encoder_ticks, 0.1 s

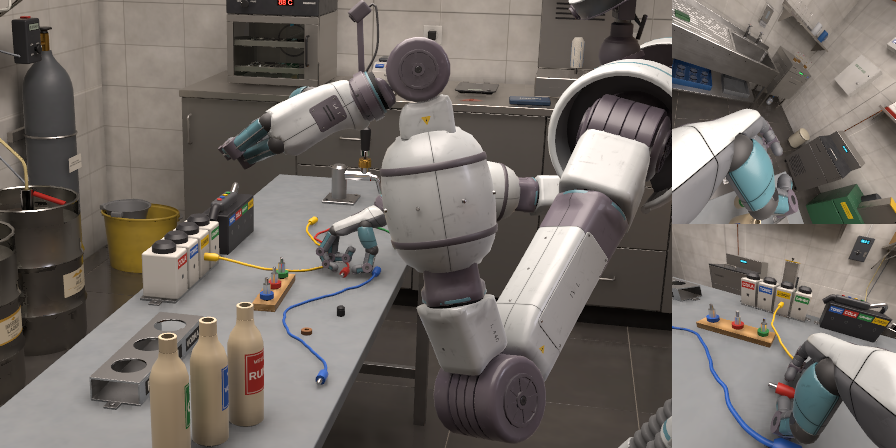R joints 53 47 -37 100 56 -52 26, 742 -211 805, -3 34 -94, 98 22 4, 16, tips 24 33 133, 26 83 135, 9 55 92. L joints 35 48 57 131 44 -108 99, 478 661 1304, 90 -20 -39, -10 -96 27, 20, tips 24 -30 133, 25 -87 135, 9 -54 93. Torso joints 464. Base. Camera -229 1807 1586, 42 -86 -28, -89 -45 1
2655,2582,1621,3190,2681,1455,2345,16,24,33,133,26,83,135,9,55,92,2451,2594,2693,3540,2548,821,3177,20,24,-30,133,25,-87,135,9,-54,93,464,0,0,2048

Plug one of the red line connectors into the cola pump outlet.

2655,2582,1622,3188,2689,1456,2342,15,24,33,133,26,83,135,9,55,92,2451,2594,2693,3540,2548,821,3177,20,24,-30,133,25,-87,135,8,-54,94,464,0,0,2048
